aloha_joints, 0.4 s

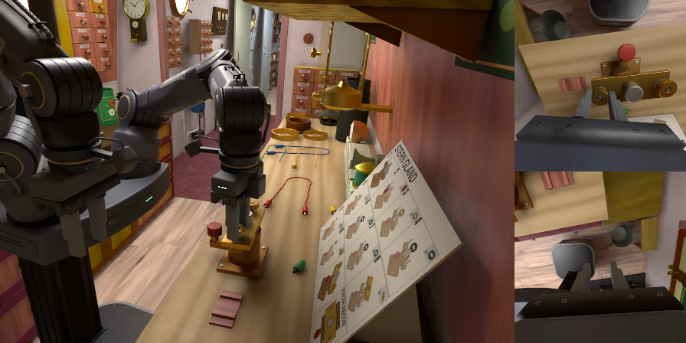R joints -39 10 -53 111 -14 59 -10, 372 -315 155, -1 0 -100, 6 -100 0, 33. L joints -21 71 43 51 -55 87 -126, 533 -130 114, 0 0 -100, 6 100 0, 28. Torso joints 543. Base. Camera 750 -629 453, -32 87 -38, 93 36 4
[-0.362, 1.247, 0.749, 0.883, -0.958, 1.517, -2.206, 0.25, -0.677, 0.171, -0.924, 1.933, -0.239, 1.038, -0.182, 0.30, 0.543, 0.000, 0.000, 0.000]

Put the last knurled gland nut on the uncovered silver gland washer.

[-0.356, 1.254, 0.764, 0.884, -0.973, 1.521, -2.451, 0.35, -0.678, 0.170, -0.924, 1.934, -0.239, 1.038, -0.182, 0.30, 0.543, 0.000, 0.000, 0.000]
